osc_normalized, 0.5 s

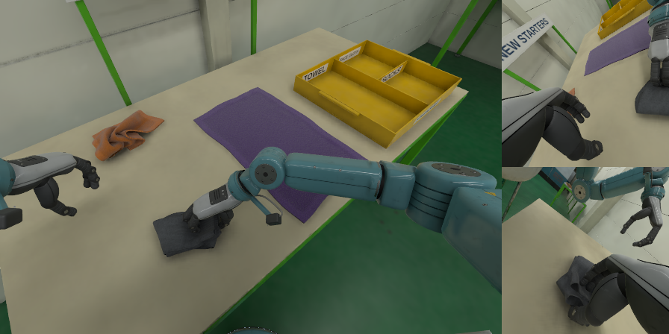R 393 71 20, -2 19 -98, -11 98 19, 40, tips 16 18 124, 21 74 126, 4 74 125. L 414 300 152, 0 0 -100, -95 30 0, 46, tips 15 -16 124, 21 -77 125, 4 -77 125. Base. Head -5 52. Camera 144 -7 553, 62 -5 -79, -8 -100 0

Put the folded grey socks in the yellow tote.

[-0.004, 0.037, -0.002, 0.098, 0.015, -0.001, 0.47, -0.001, 0.020, 0.000, 0.000, -0.048, -0.005, 0.000, -0.038, 0.000, 0.000, 0.000, 0.000, 0.000, 0.000, 0.000, 0.05, 0.000, 0.000, 0.000, 0.000, 0.000, 0.000, 0.000, 0.000, 0.000, 0.000, 0.000, 0.000, 0.000, 0.000]
